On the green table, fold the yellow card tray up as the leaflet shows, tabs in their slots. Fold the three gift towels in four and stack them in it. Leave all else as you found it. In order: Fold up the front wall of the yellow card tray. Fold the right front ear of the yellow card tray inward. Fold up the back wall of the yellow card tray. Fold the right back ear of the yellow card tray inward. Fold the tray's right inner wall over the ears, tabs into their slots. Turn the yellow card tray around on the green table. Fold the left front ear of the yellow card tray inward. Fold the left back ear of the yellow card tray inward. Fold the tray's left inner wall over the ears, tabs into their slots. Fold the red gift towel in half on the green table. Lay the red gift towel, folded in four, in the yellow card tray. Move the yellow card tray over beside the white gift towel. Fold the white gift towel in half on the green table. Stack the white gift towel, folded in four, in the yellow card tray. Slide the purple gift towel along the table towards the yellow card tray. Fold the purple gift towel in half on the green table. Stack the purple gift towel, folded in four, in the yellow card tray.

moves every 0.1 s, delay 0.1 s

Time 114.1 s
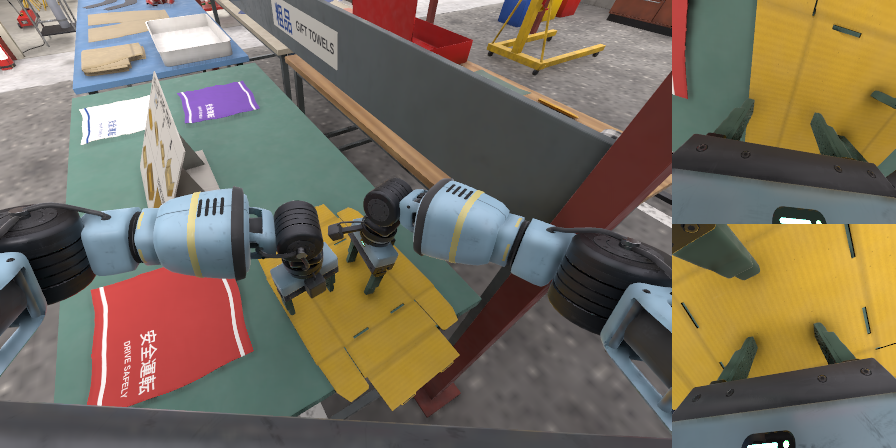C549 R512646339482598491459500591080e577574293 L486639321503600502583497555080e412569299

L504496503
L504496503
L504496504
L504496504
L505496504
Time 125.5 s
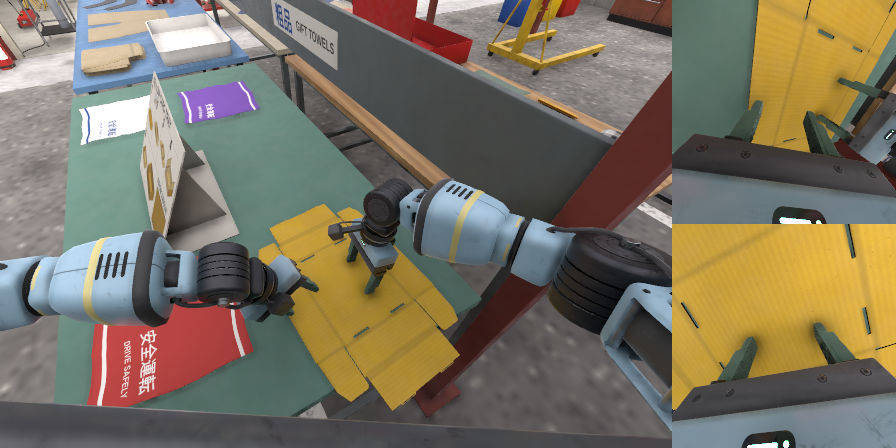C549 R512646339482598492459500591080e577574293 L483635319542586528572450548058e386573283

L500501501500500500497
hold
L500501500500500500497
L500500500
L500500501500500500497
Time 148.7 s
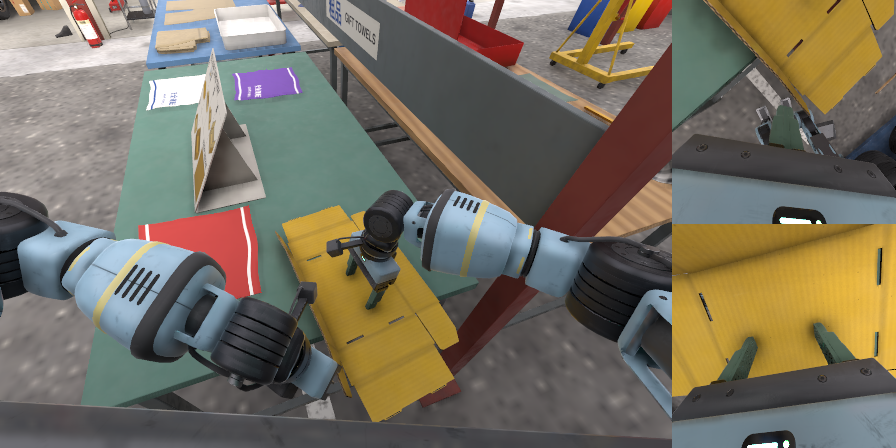C549 R512646330483598491456500590080e582575292 L493631284527595512582484444000e404563297

L504516496502509503500
L507525499501505502500
L510530503
L507520503
L502506502
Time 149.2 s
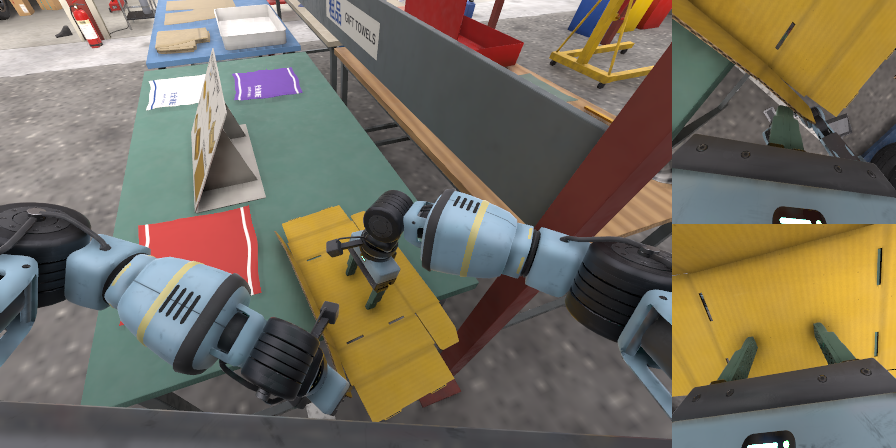C549 R512646330483598491456500590080e582575292 L497642282524596511576488436000e411568298

hold
hold
hold
L506499501
L512497501
L515496502
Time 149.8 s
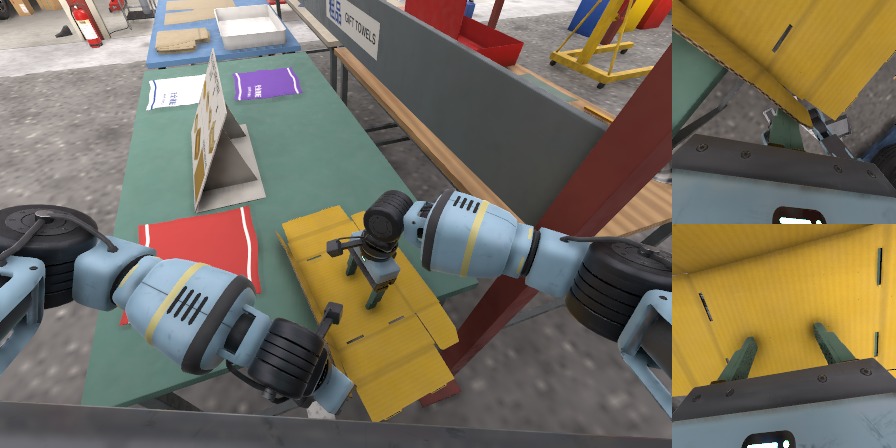C549 R512646330483598491456500590080e582575292 L499642283525596511576488436000e413569299

L514496503
L513497506
L513496507e513494504
L512496508
L512496509
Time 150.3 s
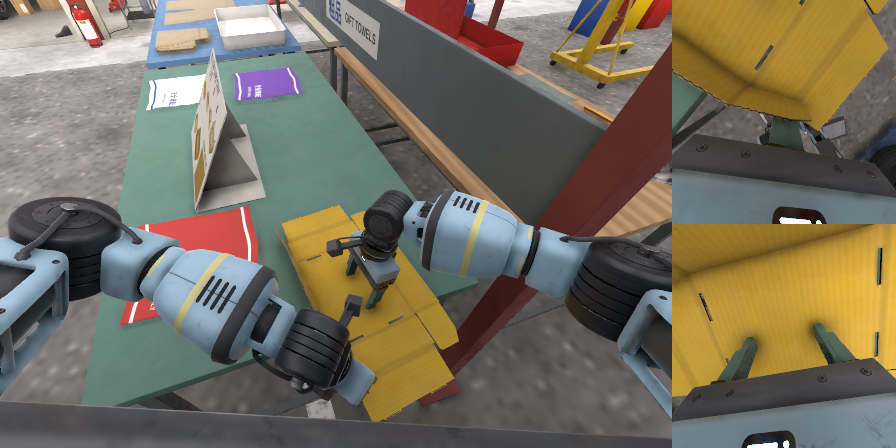C549 R512646331483598491456500590080e582575292 L507640285525596511576488436000e420568301

L510497510
L509496512
L508496514
L507497514
L505498515
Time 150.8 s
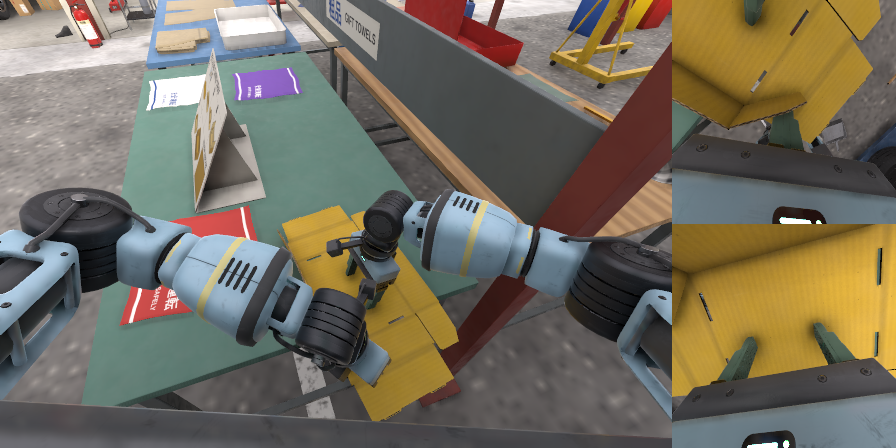C549 R512646331483598491456500590080e582575292 L512638291525596511576488436000e424566302

L503498515
L502498515
L500498515
L498499516
L497499516
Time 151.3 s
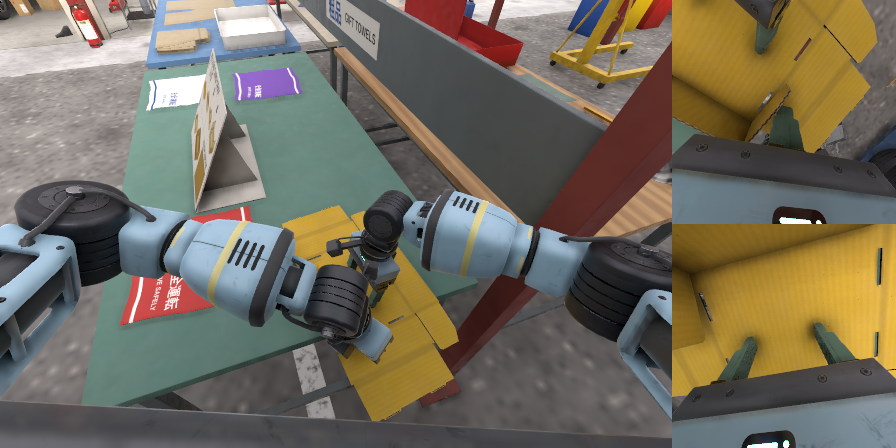C549 R512646331483598491456500590080e582575292 L513637299525596511576488436000e425564303

L496500515
L495500514
L496500509
hold
hold
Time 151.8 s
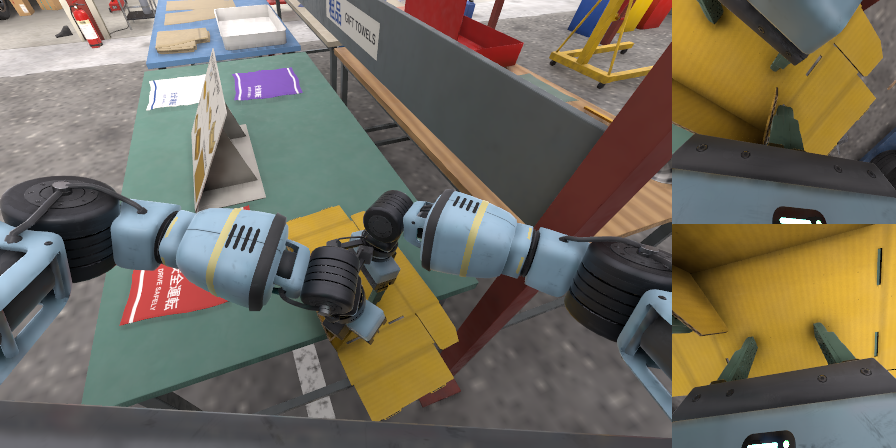C549 R512646331483598491456500590080e582575292 L511637305525596511576488436000e423562303

hold
L499501501
L498501503
L497501505501501500500
L496501505
L496501505
L497501505
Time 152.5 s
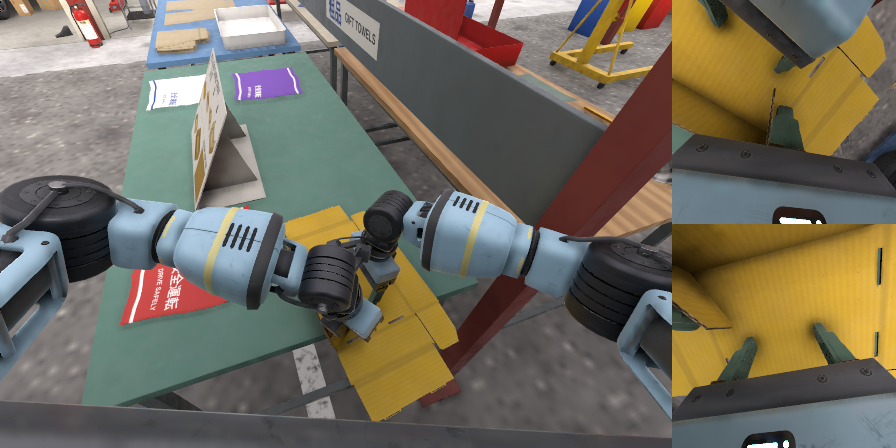C549 R512646331483598491456500590080e582575292 L510637307525596512575489435000e422562303

L497501505
L496501505
L496501505
L496501504
L496501504
